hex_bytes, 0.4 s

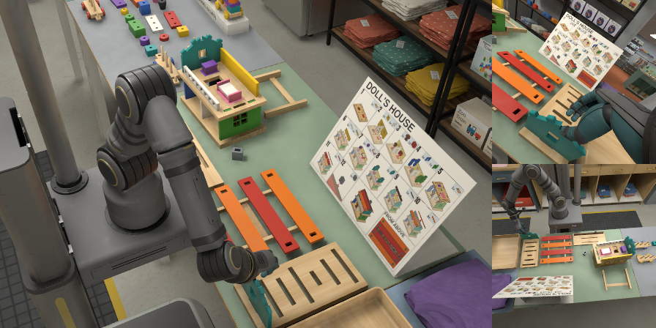R 22 959 654, -11 97 21, 89 1 45, 17, tips 13 24 104, 20 54 105, 5 54 106. Base. Camera 1103, 0 70 71, 100 0 0

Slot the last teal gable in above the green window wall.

7C58069157F880B7FDC86800800800800800800800800800800800800
